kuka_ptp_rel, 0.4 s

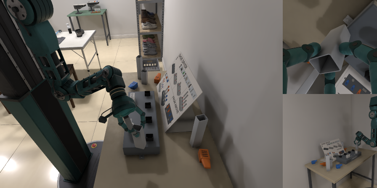R joints 0 -8 126 -48 -80 -111, 425 -109 181, 39 -19 -90, -27 92 -30, 34, tips 0 -25 152, 21 12 152, -23 13 152. Torso joints 740. Base. Camera 553 -496 689, -19 76 -62, 98 20 -6

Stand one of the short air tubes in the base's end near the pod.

PTP_REL {A1 -0.65, A2 8.05, A3 -0.76, A4 12.13, A5 -4.24, A6 -18.59}
GRIP(19.4)
